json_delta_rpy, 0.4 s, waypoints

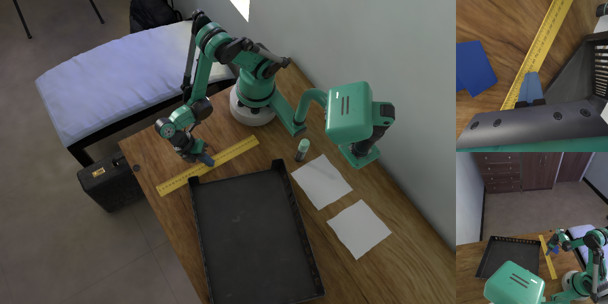R 209 100 18, -41 41 -82, -58 58 58, 0. Camera 371 471 938, -22 -37 -91, -86 51 0

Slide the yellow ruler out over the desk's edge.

{"arm": {"position": {"x": 36.5, "y": -1.3, "z": -1.2}, "rotation": {"roll": -0.1, "pitch": -0.1, "yaw": 0.0}}}
